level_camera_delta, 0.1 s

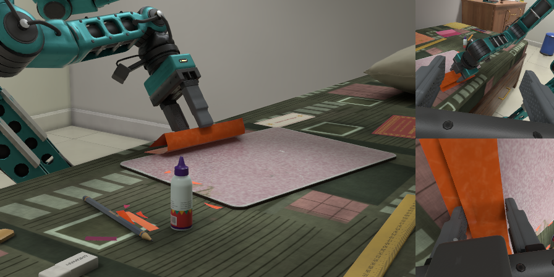R -21 266 1109, 42 79 -45, 54 -62 -57, 51. L -105 20 1462, -6 7 -100, -99 9 7, 94. Camera 299, 0 25 97, 100 -1 0

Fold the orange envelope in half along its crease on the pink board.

R501508498506500506495 L500500500
